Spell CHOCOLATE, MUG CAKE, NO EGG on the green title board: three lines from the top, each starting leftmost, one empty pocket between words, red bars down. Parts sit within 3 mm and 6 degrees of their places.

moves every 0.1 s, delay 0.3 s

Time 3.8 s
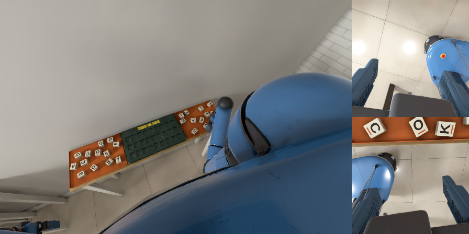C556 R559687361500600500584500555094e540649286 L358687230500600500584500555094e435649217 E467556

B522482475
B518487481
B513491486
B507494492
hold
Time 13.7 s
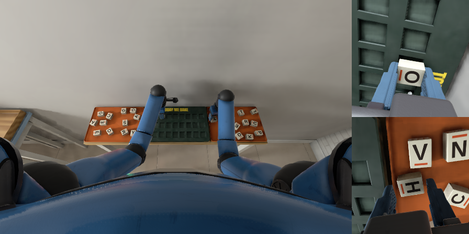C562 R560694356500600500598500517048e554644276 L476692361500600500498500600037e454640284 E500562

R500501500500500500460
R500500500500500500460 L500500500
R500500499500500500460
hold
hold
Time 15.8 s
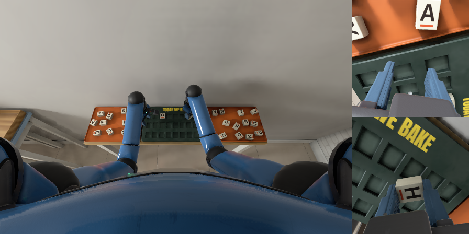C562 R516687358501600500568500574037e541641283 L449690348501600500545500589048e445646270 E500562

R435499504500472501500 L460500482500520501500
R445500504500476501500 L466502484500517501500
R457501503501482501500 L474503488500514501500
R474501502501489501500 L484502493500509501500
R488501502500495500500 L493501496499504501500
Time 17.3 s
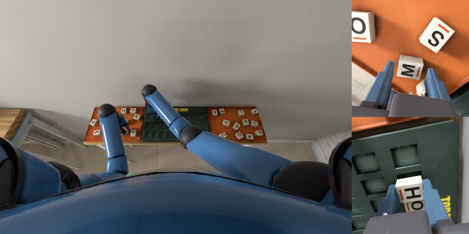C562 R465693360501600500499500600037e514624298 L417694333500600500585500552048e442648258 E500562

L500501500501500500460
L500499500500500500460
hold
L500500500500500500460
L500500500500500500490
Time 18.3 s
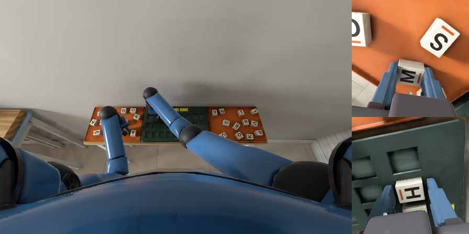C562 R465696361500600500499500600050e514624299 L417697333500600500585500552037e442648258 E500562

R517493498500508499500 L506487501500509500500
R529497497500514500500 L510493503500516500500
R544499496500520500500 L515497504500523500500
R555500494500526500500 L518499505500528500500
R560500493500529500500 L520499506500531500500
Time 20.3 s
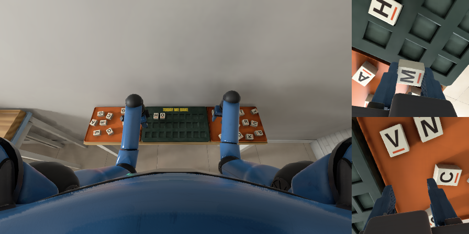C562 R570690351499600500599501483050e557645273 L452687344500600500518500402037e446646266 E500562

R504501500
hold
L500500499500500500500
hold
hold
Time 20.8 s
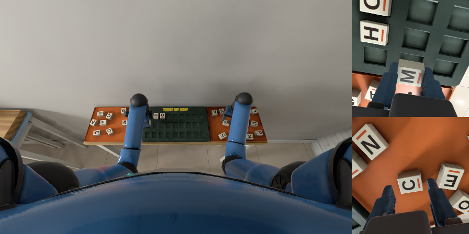C562 R580691350500600500595500467050e559645273 L455688345500600500501500400037e446646267 E500562

L500499500
hold
L500499500
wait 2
R501505500 L500507500
R500510500 L500515500
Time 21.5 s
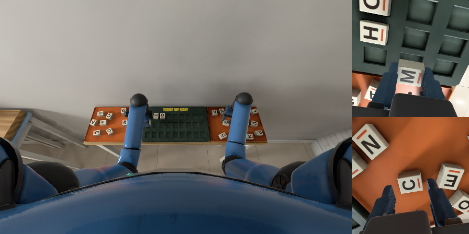C562 R580691350500600500595500468050e559645273 L455688345500600500501500400037e446646267 E500562

R500512500 L499516500
R500512500 L499513500
R500508500 L500508500
R500504499500500500460 L500504500500500500513
R500501500500500500460 L500501500
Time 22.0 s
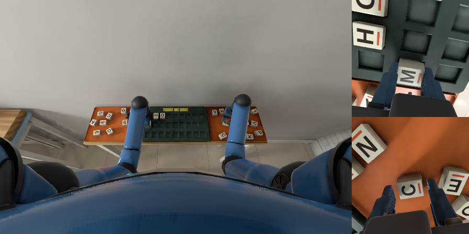C562 R580696350500600500595500468050e559645273 L455694345500600500501500400037e446646266 E500562

R500500500500500500460
hold
R500500500500500500462
hold
R500498500 L500499500
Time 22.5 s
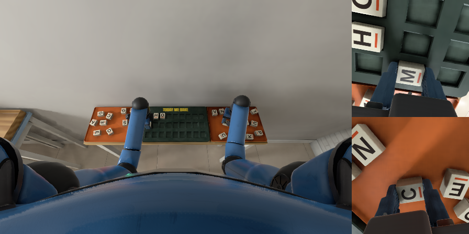C562 R580697350500600500595500468037e559645273 L455695345500600500501500400050e446646266 E500562

R500490500 L500495500
R499482500 L500490500
R498479500500501500500 L500488500
R494481500500503500500 L499489500500498500500
R482487502500507500500 L496493503500493500500
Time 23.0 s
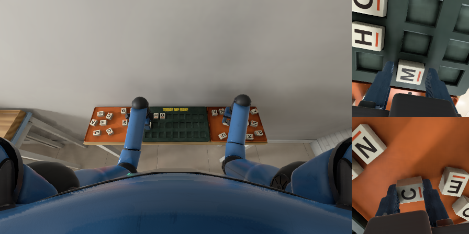C562 R580694350500600500595500468037e559645273 L454694345500600500501500400050e446646266 E500562

R469493504500511500500 L492496505500488500500
R454497506499517500500 L489499507500482500500
R441499507500522501500 L486500509500477500500
R435500508500524501500 L485500511500474500500
R433500508500525501500 L485499511500473500500
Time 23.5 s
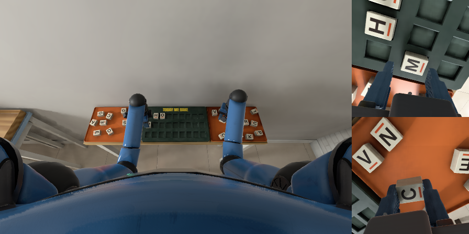C562 R569687351500600500589500455037e557645274 L452690346500600500515500401050e446646268 E500562

R433499508500526500500 L485500510500474500500
R433500508500526501500 L485500510500474500500
R432500508501526501500 L485499511500474500500
R432500508501525501500 L485499511500474500500
R433500508500525501500 L484500511500474500500
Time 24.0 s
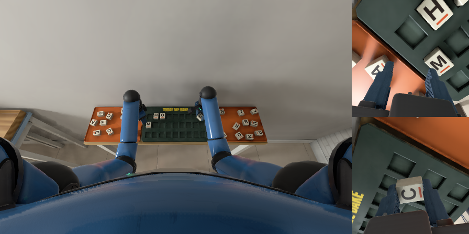C562 R533687355501600500558499419037e548644278 L444690352500600500561500421050e444645273 E500562

R436500508500525501500 L485501510500475500500
R446500507500521501500 L488501508500479500500
R458500505500516501500 L491502506500483501500
R473501503501510501500 L495502504500489501500
R487501502501505500500 L498501502501495500500
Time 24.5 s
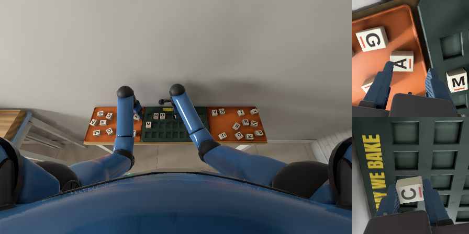C562 R495687360501600500511500401037e532636289 L435690358501600500593499462050e442643279 E500562

hold
L500500499500500500500
hold
hold
R500508500 L500505500
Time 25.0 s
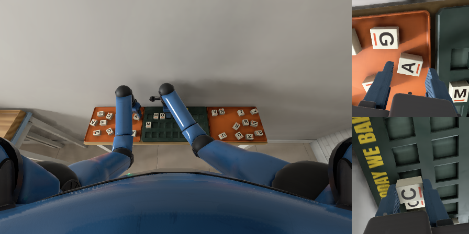C562 R487688361500600500501500400037e527634292 L433691360500600500596500473050e441642280 E500562

R500515500 L500510500500501500500
R500516500 L500513500
R500513500500500501500 L500512500
R500508500 L500508499
R500504500500500500511 L500503500500500500460
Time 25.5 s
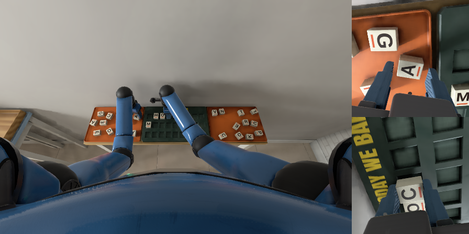C562 R487693361501600500501500400037e527634292 L433695360500600500596500472050e441643280 E500562

L500501500500500500460
L500500500500500500460
hold
L501499500500500500460
L501499500500500500490
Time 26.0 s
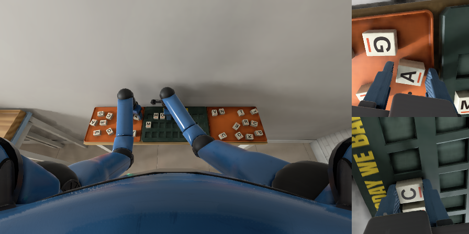C562 R487696361500600500501500400048e527634292 L433697360500600500596500472048e441643280 E500562

L500498500500500500490
R500495499 L500491500500500500490
R501490499 L500482500
R502488499 L501479499
R505489498500499500500 L504481499500502500500
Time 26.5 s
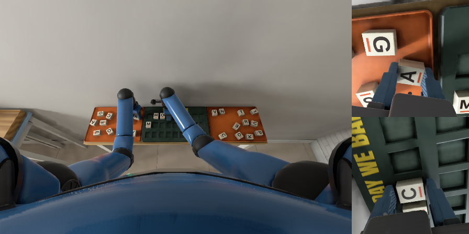C562 R487695361500600500501500400048e527634292 L433696360500600500596500472037e441643280 E500562

R516492495500498500500 L513487500500506500500
R528496492500497500500 L522493500500509500500
R542499488500495500500 L533497500500514500500
R552499484500493500500 L541499500500517500500
R557500482500493500500 L545499500500519500500
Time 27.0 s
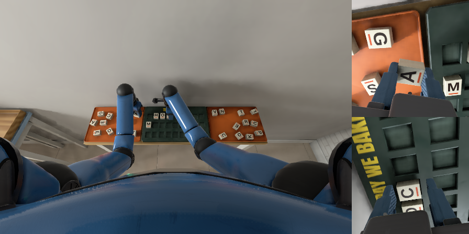C562 R492690359500600500503500400048e530635290 L438687360500600500594500466037e442642281 E500562

R559500481499493500500 L547499501500520500500
R560500481499492499500 L546500501500520500500
R559501482500492499500 L546500500500520499500
R559501482500492499500 L546499501500520499500
R560500482500492499500 L546500501500520499500
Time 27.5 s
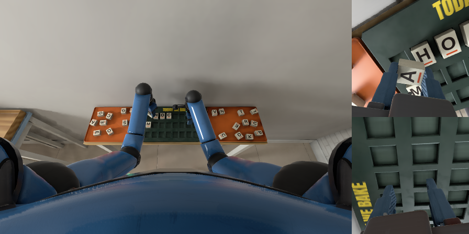C562 R525690349499600500518500402048e546645273 L463687360499600500574501433037e450642282 E500562

R560500482500492499500 L546499500500520499500
R560500482500493499500 L547499500500520500500
R560500482500493499500 L547499501500520500500
R560501482499492499500 L546500500500519500500
R559501482499492499500 L545500500500519499500
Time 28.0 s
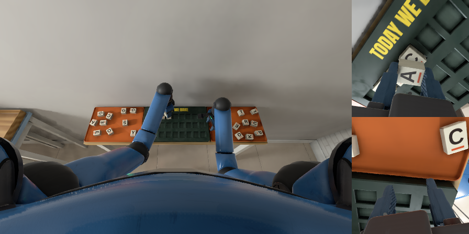C562 R555690340499600500531501405048e552647263 L487687360500600500546500411037e457639286 E500562

R557501482500493499500 L543500501500519499500
R549502485500494499500 L537500501500516499500
R538502489500495499500 L529501500500512499500
R524502494500497499500 L518501500501508500500
R512502497 L508500500501504500500
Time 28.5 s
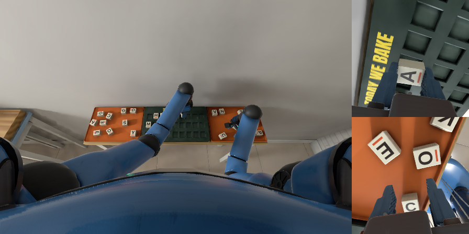C562 R587690330499600500544501410048e555648258 L512687361500600500511500401037e470633292 E500562

L502500500
hold
hold
hold
hold
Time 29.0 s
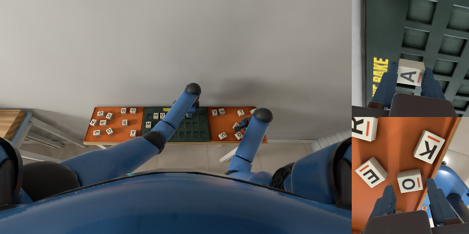C562 R596691328500600500547500412048e557647259 L519688361500600500500500400037e475630294 E500562

hold
R500505500 L500507499
R500510499 L499515499
R499513499 L499517500
R499512500 L500513500
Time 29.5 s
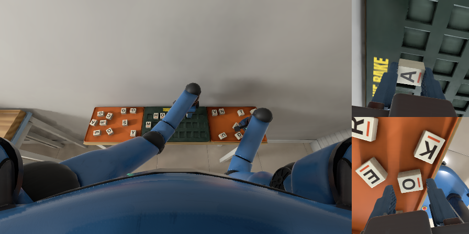C562 R596692328500600500547500412048e557647259 L519689361500600500501500400037e474630294 E500562

R500508500 L500508500
R500504500500500500460 L500504500500500500513
R500501500500500500460 L500501500
R500500500500500500460
hold
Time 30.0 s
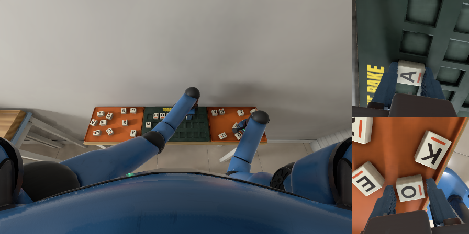C562 R596697328500600500547500412048e557647258 L519695361500600500501500400037e474630294 E500562

R500499500500500500460
R500499500500500500490
R500498500500500500490 L500499500
R500490499500500500490 L500494500
R500482499 L499490500
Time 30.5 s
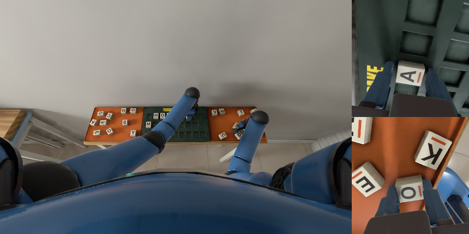C562 R596697328500600500547500412037e557647258 L519695361500600500501500400050e475630295 E500562

R498480500 L498488499
R496481501 L494489499500498500500
R489486504500501500500 L483493501500494500500
R479493507500503500500 L470496502500490500500
R469497510500505500500 L455498502499485500500
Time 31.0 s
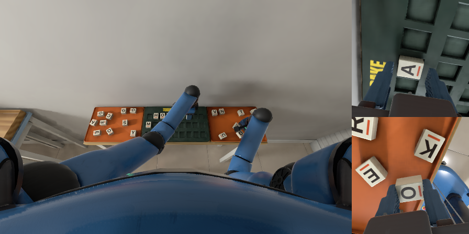C562 R595689328500600500547500412037e557647259 L517691361500600500502500400050e473631294 E500562

R462499513500505500500 L443500502500481500500
R458500514500505500500 L437500502500479500500
R457500514500506501500 L436500501500478500500
R457500515500507501500 L436500502500478500500
R457500515500506501500 L437500502500478501500
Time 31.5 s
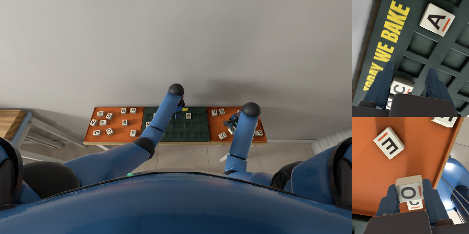C562 R578687334501600500540499408037e555647259 L491690362500600500532500405050e461638288 E500562

R457500515500506501500 L436500503500478501500
R457500515500506501500 L436500503499478501500
R457499515501506500500 L436500502499478500500
R457499514501506500500 L436500502500479500500
R457500514500506501500 L436500502500479501500
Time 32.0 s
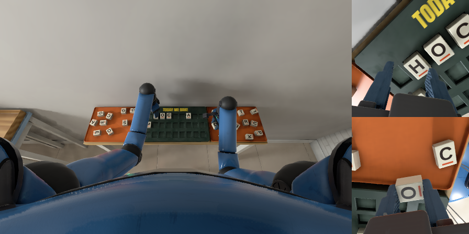C562 R553687342500600499528499404037e552647265 L455690363500600500569500427050e448641284 E500562

R457499515500506501500 L436500503500478501500
R457499515500506501500 L436499503500478501500
R457500515500506501500 L436499503500478501500
R457500515500506500500 L436500503500478501500
R457499514501506500500 L436500502500479501500
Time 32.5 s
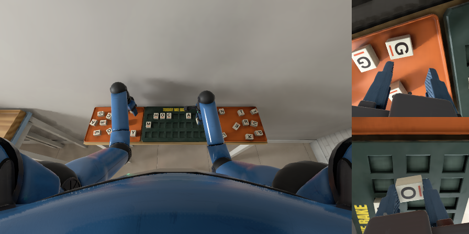C562 R529687350500600500516500401037e547645274 L419690364501600500593499462050e436640286 E500562

R458499514501506501500 L436500502500479501500
R460500514500506501500 L439500502500480501500
R466500511500505500500 L449500502500483501500
R473501509500503500500 L461501502501486500500
R484501505500502501500 L476501501501491500500
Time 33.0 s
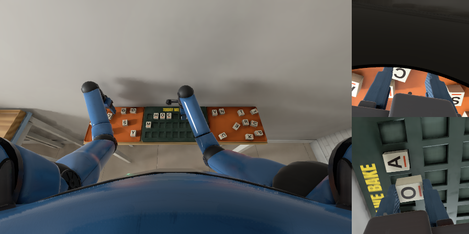C562 R505687358500600500505500400037e537639286 L384690365500600500600500503050e421633294 E500562

R493500502 L489501500500496501500
L497500500
R500500500
hold
hold
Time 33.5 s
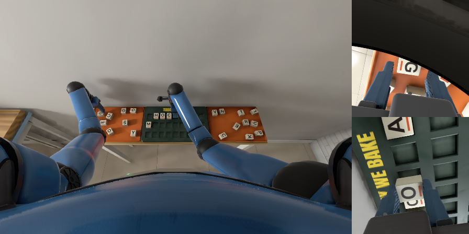C562 R497688361500600500501500400037e533636290 L372691365500600500598500517050e414628298 E500562

hold
hold
R501507500 L500505500
R501515500 L500510500
R501517500 L500512500
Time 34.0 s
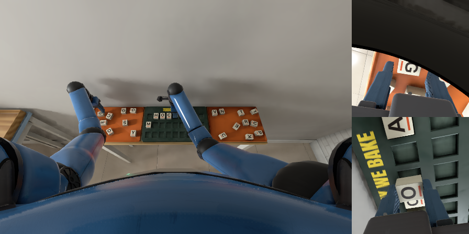C562 R497688361500600500501500400037e533636290 L372691365500600500598500517050e414628298 E500562

R500514500 L500512500
R500508500 L500508500
R500503500501500500513 L499503500500500500460
L500501500500500500460
L500500500500500500460
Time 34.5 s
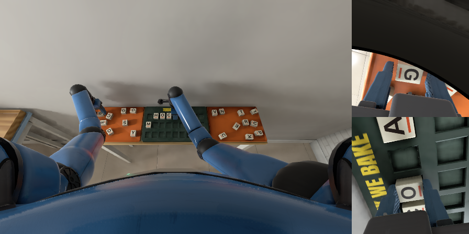C562 R497695361500600499501499400037e533637289 L372697365500600500598500517050e414627298 E500562

hold
hold
L500500499500500500462
R500499499 L500498499
R500495499 L500490499
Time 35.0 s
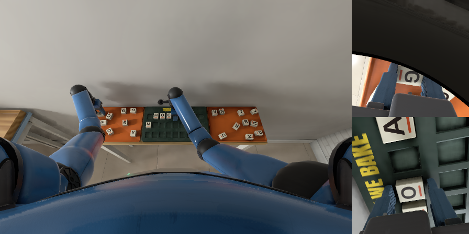C562 R497696361500600500501500400050e533637289 L371697366500600500598500517037e413627299 E500562

R501490500 L501482500
R502487500 L502479500500499500500
R506488500 L506481499500498500500
R518493501 L517487496500494500500
R533496502500499500500 L531493493500488500500
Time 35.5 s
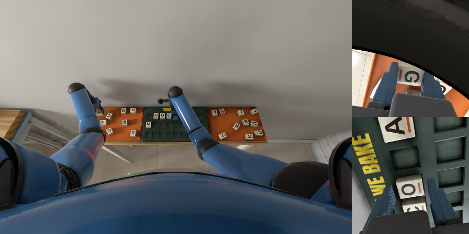C562 R497692361500600500501500400050e533637289 L372691365500600500598500518037e414628298 E500562

R548498503500498500500 L546497491500483500500
R560500504500497500500 L557499489500479500500
R567500504500497500500 L563500487500476500500
R569500504500497500500 L565500486500475499500
R569500504500497499500 L565500486500475499500
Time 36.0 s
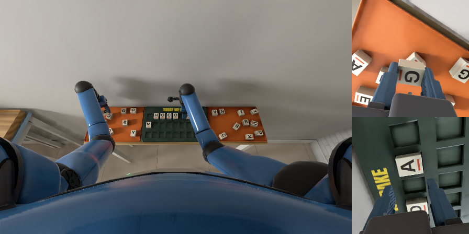C562 R518690362500600500504500400050e542640286 L392687362499600500590500543037e426637289 E500562

R568500505500497499500 L565500487499475499500
R568500505500497499500 L565501487499475499500
R569500505500498499500 L565501487500475499500
R570499505500498499500 L565500487500474499500
R569499504500497499500 L565500487500475499500
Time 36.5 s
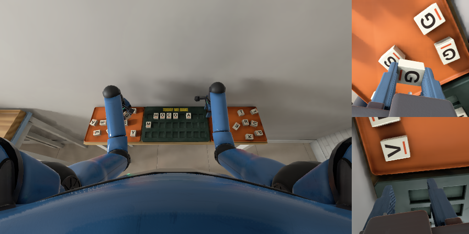C562 R557690365499600500510500400050e554641286 L428687354499600500560501580037e440644277 E500562

R568500505500497499500 L565501487500475499500
R565500505500497499500 L562501488500476499500
R555501504 L553501490500480499500
R543502503500498500500 L541502492500484499500
R527502502 L525502495500490499500
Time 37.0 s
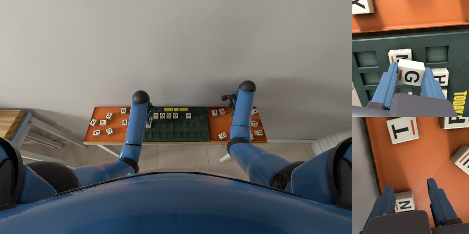C562 R591690367500600500514500401050e564637291 L460687348499600500521500598037e447645271 E500562

R513501501 L512501498500495500500
L505500499
R500499501500500499500 L501500500
hold
hold
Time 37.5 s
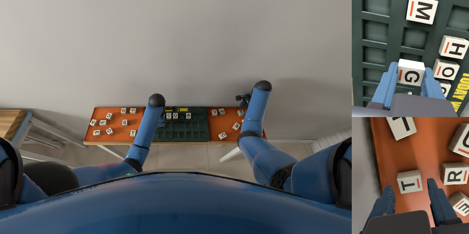C562 R608691368499600500517500401050e574632296 L476688345499600500499500600037e451645270 E500562

R500505500 L500508500
R500511499 L499515500
R499512500 L499516500
R499511500 L500514500
R500508500 L500509499
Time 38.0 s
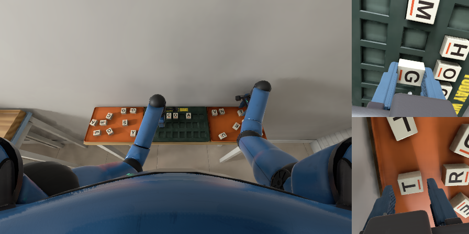C562 R608694369500600500517500401050e574632297 L476691345499600500499500600037e451645270 E500562

R500505500500501500460 L500507500500500500513
R500502501500501500460
R500500501500500500460
R500499500500499500460
R500499500500500500490
